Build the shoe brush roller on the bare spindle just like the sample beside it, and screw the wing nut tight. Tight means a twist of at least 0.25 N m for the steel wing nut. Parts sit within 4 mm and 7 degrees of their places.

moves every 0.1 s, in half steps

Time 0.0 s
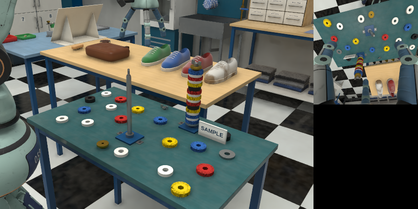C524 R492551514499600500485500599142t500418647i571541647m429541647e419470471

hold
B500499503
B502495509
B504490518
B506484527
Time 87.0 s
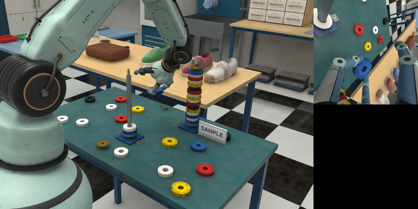C524 R497602537458574552518451585089t500485646i571541647m448530647e480492462

R476398464500486500500
R470400462500490500500
R464406457
R455412451
R443428444
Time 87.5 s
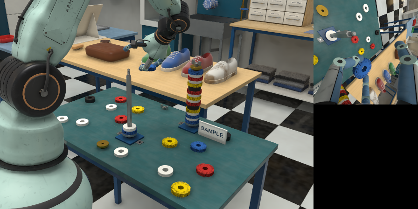C524 R488576525455574549512451586089t500485646i571541647m448530647e466476448

R436448439
R439476443
R447498450
R465508468
R481508483497498501500
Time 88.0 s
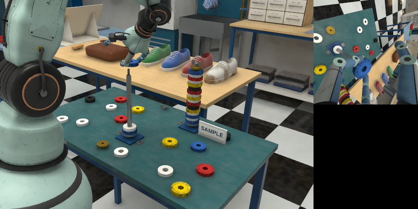C524 R474570512455574549512451586089t500485646i571541647m448530647e453468436

R490504492
R493502495
hold
hold
hold
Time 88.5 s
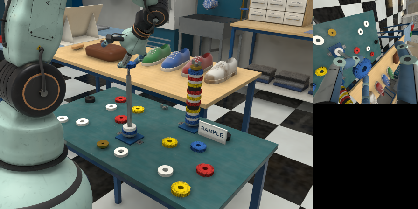C524 R472571510454575548512451587089t500485646i571541647m448530647e452467435

R500508500503500497500
R500516500505502493500
R501530498503504493500
R501542498502504494500
R500540500
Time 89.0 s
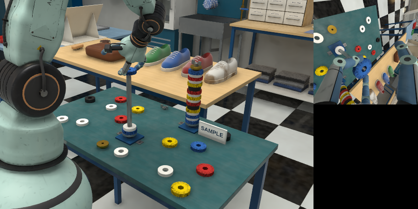C524 R473578510458575551511448585089t500485646i571541647m448530647e454468436

R500530500
R500524500
R500522500
R500522500
R500530500
